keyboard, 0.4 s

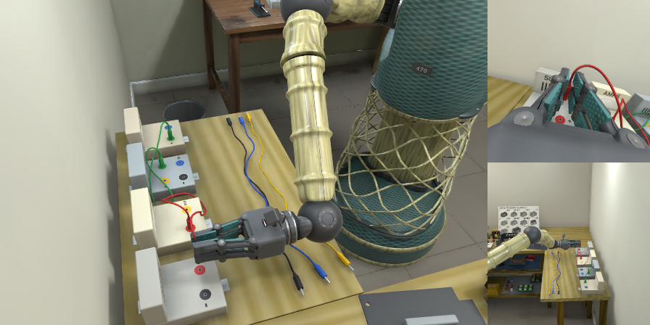R -76 570 393, -96 -1 -27, -27 1 96, 11. Base. Camera 688, 0 68 73, 100 0 0

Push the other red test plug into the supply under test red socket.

> a1 f4 s1 x11
